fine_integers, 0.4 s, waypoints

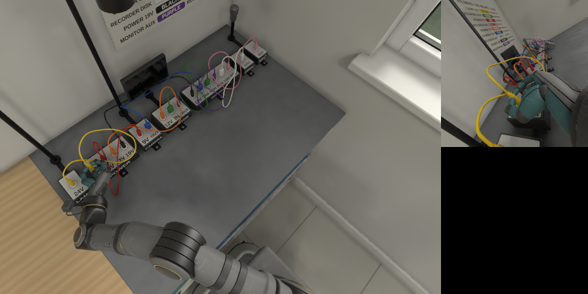R 691 118 880, 99 1 -16, 0 -100 -3, 0, tips 14 30 90, 16 47 92, 5 38 53. Base. Camera 218 87 1655, 29 -34 -90, -70 -71 5
69085,11804,88039,-23716,311,-20227,34,1440,2963,9001,1569,4722,9211,544,3792,5285,0,0,0

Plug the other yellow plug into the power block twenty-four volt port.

70140,11133,86687,-21863,783,-21655,23,1847,5162,7500,2030,2615,7458,543,3794,5277,8,-13,0
